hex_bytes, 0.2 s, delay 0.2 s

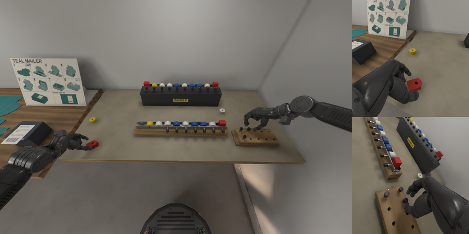R 390 504 404, -5 100 -3, -63 0 78, 27, tips 14 26 124, 24 68 125, 7 68 125, -10 41 66, -21 40 59. L -439 542 327, 41 85 34, 64 0 -77, 32, tips 15 -14 124, 15 -79 126, 6 -43 74, -10 -40 66, -22 -39 60. Base. Head 0 45. Camera 585, 0 73 68, 100 0 0

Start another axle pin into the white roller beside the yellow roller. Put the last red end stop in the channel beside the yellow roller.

7F880D87C800800800CFD80081A8008007E68008007F38008008008008008008007B27FE883800800800BEF8007F380080081A800800800800800800800800800800800800800800800
